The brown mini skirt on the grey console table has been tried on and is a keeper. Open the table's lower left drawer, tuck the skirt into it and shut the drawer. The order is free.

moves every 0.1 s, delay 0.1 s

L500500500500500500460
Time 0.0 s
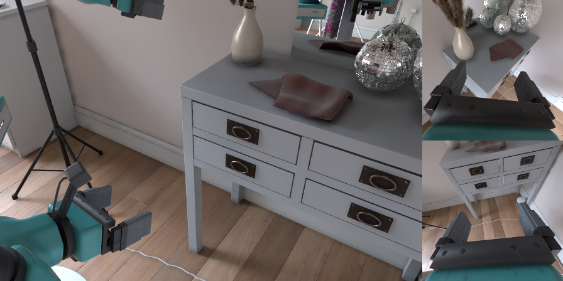C535 R469608354564530571576493435094 L470564497595528510509502400094

L505503497502501500460
L513509491506503501460
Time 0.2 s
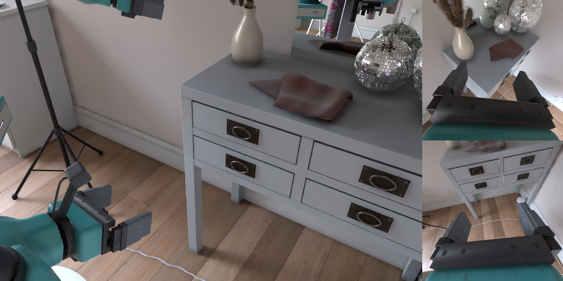C535 R469608354564530571576493435094 L470564497595528510509502400090

L522516485510504501460
L528522480514505501460
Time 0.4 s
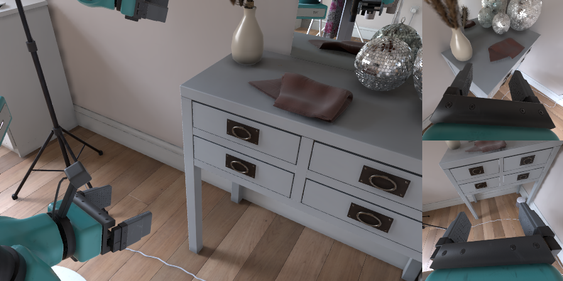C535 R469607354564530571576493435094 L474567494595528508506509401067

L530526476516506502460
L531527473517507502468
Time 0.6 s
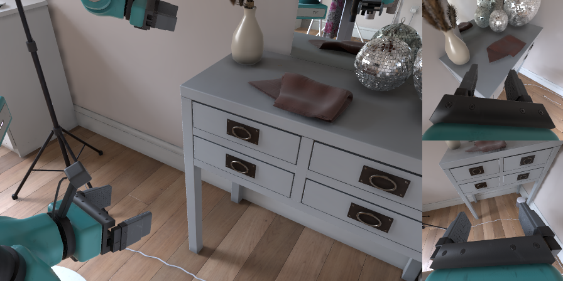C535 R469607354564530571576493435094 L481572489596528508502520402049

L530529473517507501500
L528530472517506501500
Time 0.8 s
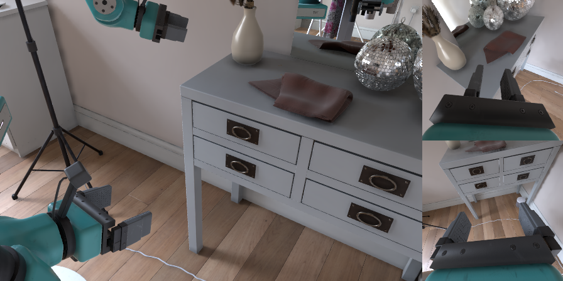C535 R469608354564530571576493435094 L487578483595529506497532405031

L527532472517506501500
L526533472517506501500
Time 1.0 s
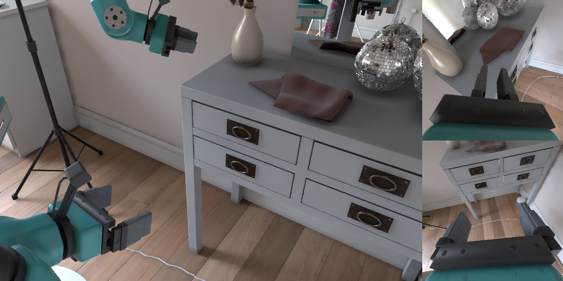C535 R469608354564530571576493435094 L494585477596529506492544411022

L524535472517506501500
L522535472517506501500
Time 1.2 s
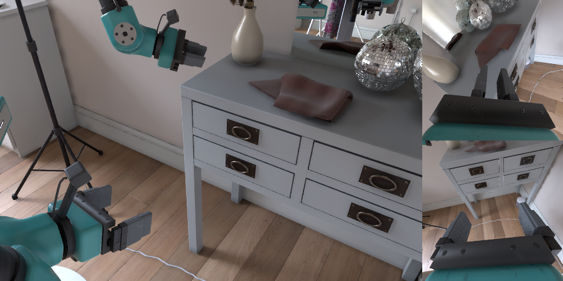C535 R469608354564530571576493435094 L499592471596529505488555418022

L521537473517505501500
L519537475517505501500
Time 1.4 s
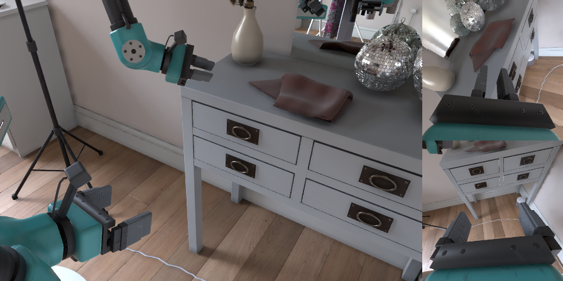C535 R469608354564530571576493435094 L503598467596529505485563424022

L517539475517505501500
L516541477517504501500
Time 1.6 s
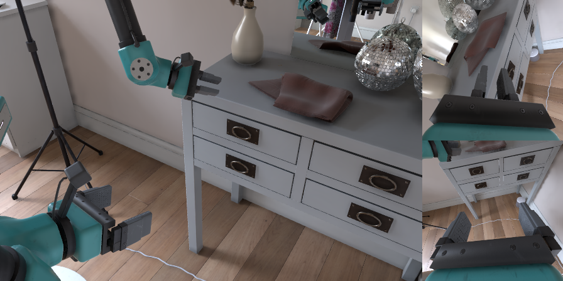C535 R469608354564530571576493435094 L508608460596529505481574436022

L515543479518504501500
L513544481518503501500
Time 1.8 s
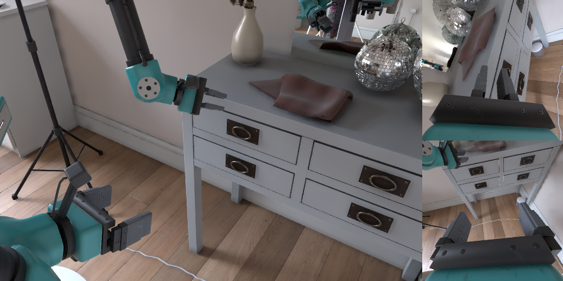C535 R469608354564530571576493435094 L512617455595529506478582447022

L511544484518503501500
L509546486518502501500
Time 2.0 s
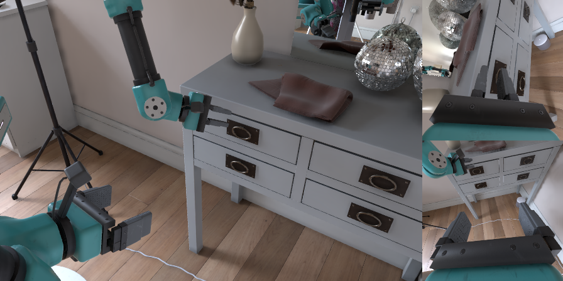C535 R469608354564530571576493435094 L514625452595529508477587456022

L507547490518502501500
L506548492518501502500
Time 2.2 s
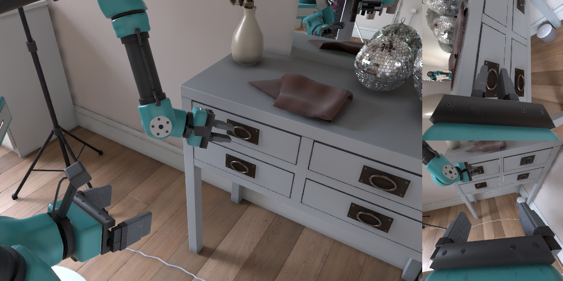C535 R469608354564530571576493435094 L516637448595528510475593472022

L504549497518500502500
L502552500518500502500
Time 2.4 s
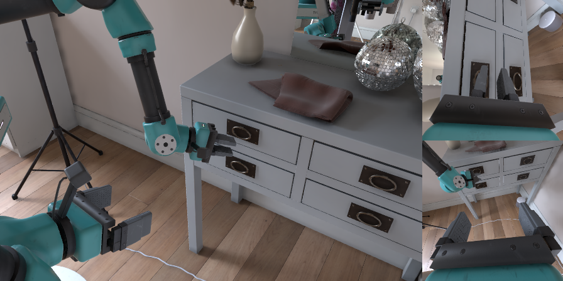C535 R469607354564530571576493435094 L518645447595528513474595482022

L499551505517499502500
L497551508517498503500
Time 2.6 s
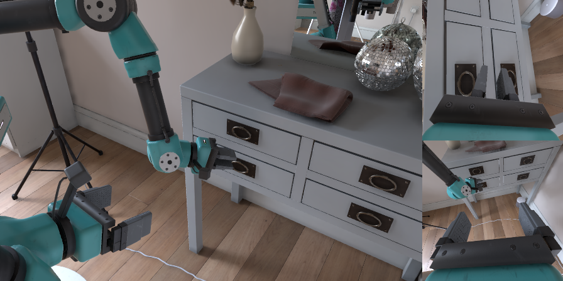C535 R469608354564530571576493435094 L518659447595527518472596498022

L496545509515498503500
L495536508512498502500
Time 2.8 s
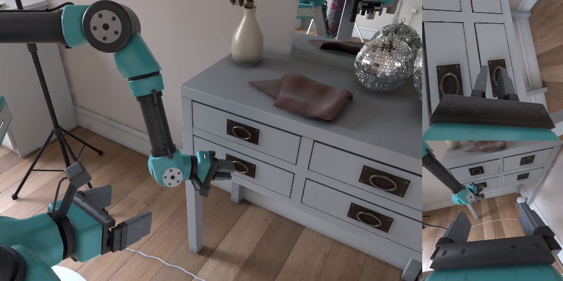C535 R469608354564530571576493435094 L517670449594527523470595510022

L496526508509498501500
L499516508506499501500
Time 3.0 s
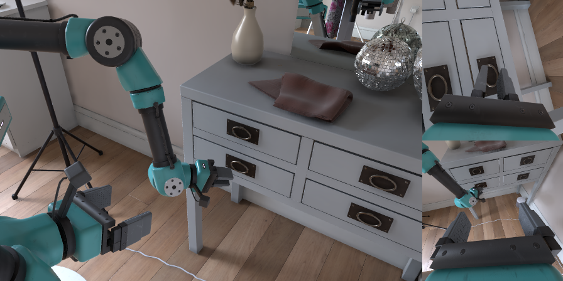C535 R469608354564530571576493435094 L516677451593526526469593518022

L503507508
L505503508
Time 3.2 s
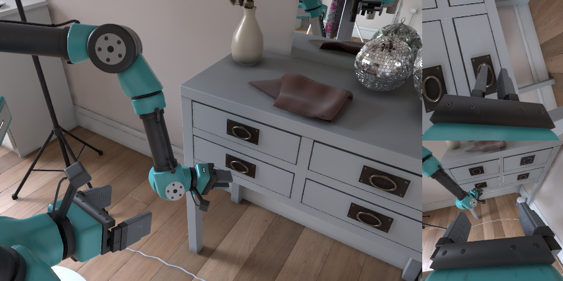C535 R469608354564530571576493435094 L517680453593526528468592521022

L505501509
L505500509
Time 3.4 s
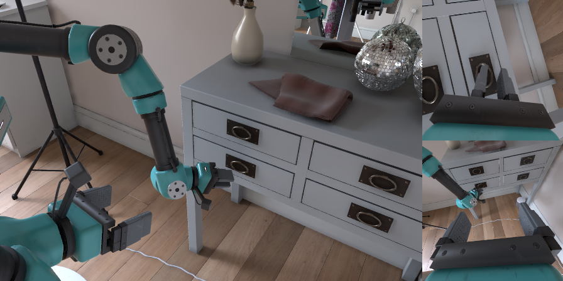C535 R469608354564530571576493435094 L518680455593526528468592521022

L504500506
L502500503
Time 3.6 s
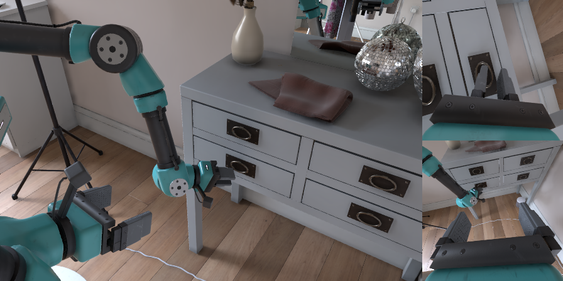C535 R469608354564530571576493435094 L519680456593526528468592521022

hold
hold
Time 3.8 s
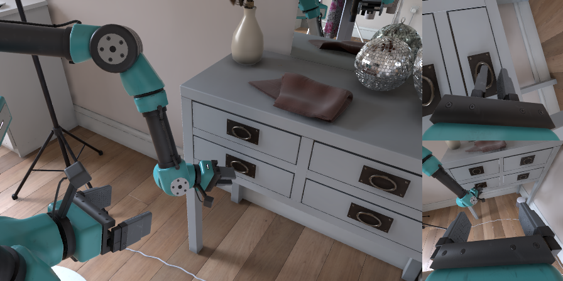C535 R469608354564530571576493435094 L519680457593526528468592521022

hold
L500501501
L501502502
L501503504
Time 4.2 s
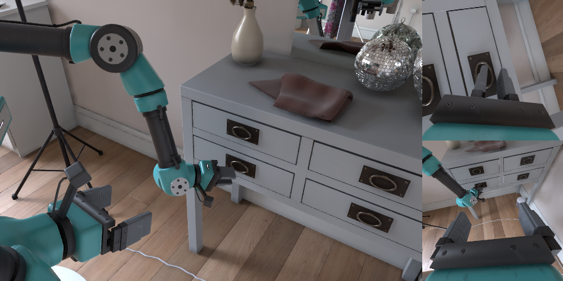C535 R469608354564530571576493435094 L519680457593526528468592521022

L501503504
L502502504
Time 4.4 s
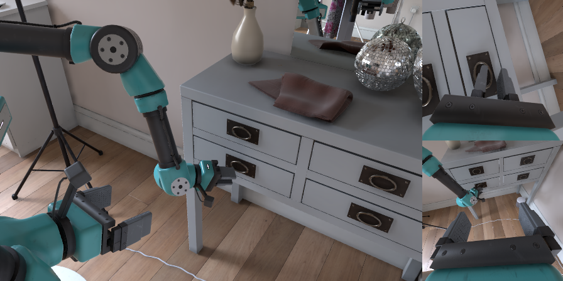C535 R469608354564530571576493435094 L519681458593526528468592521022

L503501504
L503500504
